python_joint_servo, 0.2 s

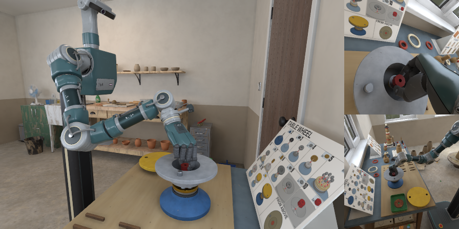R joints 26 19 -18 98 -4 -95 52, 589 -225 145, 0 1 -100, 77 -63 -1, 14, tips 15 27 124, 15 67 125, 7 45 63, -10 42 56, -22 41 51. Torso joints 798. Base. Camera 702 -738 400, -29 94 -17, 95 30 1
arm.servo_j([0.456, 0.334, -0.315, 1.709, -0.071, -1.663, 0.912])
arm.gripper.move(0.014)
arm.move_thumb(0.015, 0.027, 0.124)
arm.move_index(0.015, 0.067, 0.125)
arm.move_middle(0.007, 0.045, 0.063)
arm.move_ring(-0.010, 0.042, 0.056)
arm.move_little(-0.022, 0.041, 0.051)
torso.move(0.798)
base.move(0.000, 0.000, 0.000)

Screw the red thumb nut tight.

arm.servo_j([0.547, 0.181, -0.307, 1.539, -0.340, -1.885, 1.236])
arm.gripper.move(0.000)
arm.move_thumb(0.019, 0.041, 0.120)
arm.move_index(0.018, 0.053, 0.121)
arm.move_ring(-0.010, 0.043, 0.056)
arm.move_little(-0.021, 0.040, 0.052)
